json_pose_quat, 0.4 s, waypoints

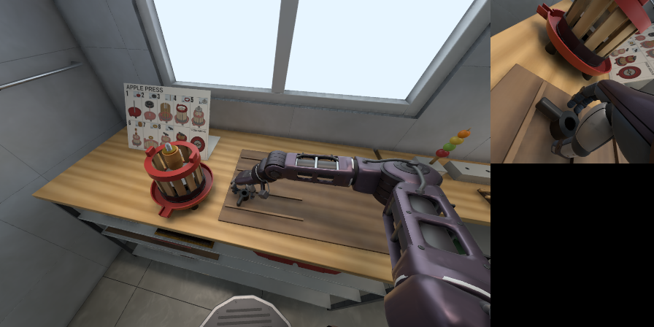R 479 -14 32, -1 0 -100, 47 88 0, 51, tips 13 8 105, 20 71 105, 5 71 105, -9 34 55, -18 32 50. Base. Camera 133 -5 527, 71 -3 -70, -4 -100 0
{"arm": {"position": [0.479, -0.014, 0.032], "rotation": [0.003, -0.240, -0.971, -0.001], "gripper": 0.051, "thumb": [0.013, 0.008, 0.105], "index": [0.020, 0.071, 0.105], "middle": [0.005, 0.071, 0.105], "ring": [-0.009, 0.034, 0.055], "little": [-0.018, 0.032, 0.050]}, "base": [0.000, 0.000, 0.000]}

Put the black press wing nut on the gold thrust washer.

{"arm": {"position": [0.479, -0.014, 0.029], "rotation": [0.002, -0.240, -0.971, -0.001], "gripper": 0.038, "thumb": [0.013, 0.018, 0.105], "index": [0.020, 0.059, 0.105], "middle": [0.005, 0.059, 0.105]}}
